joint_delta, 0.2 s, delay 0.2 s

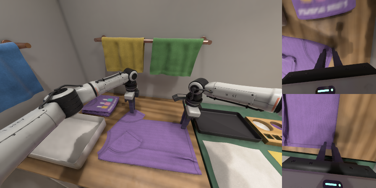R joints 96 28 -107 77 -82 77 -41, 543 -164 794, 0 0 -100, 100 -1 0, 22. L joints 81 16 -79 51 78 -91 -57, 612 155 795, 1 0 -100, 100 -1 1, 24. Torso joints 270. Base. Head 10 35. Camera 156 15 1257, 81 14 -57, 18 -98 0

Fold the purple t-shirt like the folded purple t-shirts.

R499505498513496496507491 L495509501516501500507491 E501500
